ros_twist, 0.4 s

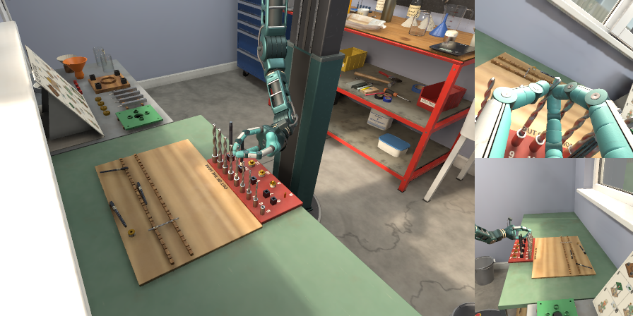R 350 312 140, 99 10 1, 10 -99 0, 2, tips 0 -15 153, 6 3 149, -6 3 149. Base. Camera 667 969 657, -35 -72 -60, -91 42 1

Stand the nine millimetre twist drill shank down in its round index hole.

twist: {linear: {x: 0.000, y: 0.000, z: -0.017}, angular: {x: 0.00, y: 0.00, z: 0.00}}
gripper: {position: 0.015}
thumb: {thumb_x: 0.000, thumb_y: 0.000, thumb_z: 0.000}
index: {index_x: 0.000, index_y: 0.000, index_z: 0.000}
middle: {middle_x: 0.000, middle_y: 0.000, middle_z: 0.000}
cmd_vel: {linear: {x: 0.000, y: 0.000}, angular: {z: 0.000}}
